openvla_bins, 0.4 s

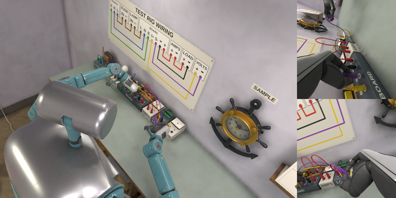R 40 134 1239, -38 -29 88, 92 -18 33, 1, tips 18 35 106, 19 56 108, 6 45 65. L -78 -37 1457, 24 36 90, -78 -49 40, 1, tips 14 -34 124, 18 -55 126, 7 -45 62. Base. Camera 1136, 13 -67 -73

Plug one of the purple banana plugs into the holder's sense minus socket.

128 128 128 128 128 128 1 128 128 128 128 128 128 128 128 128 128 129 129 128 127 129 0 129 122 124 129 134 124 128 128 129 128 128 128
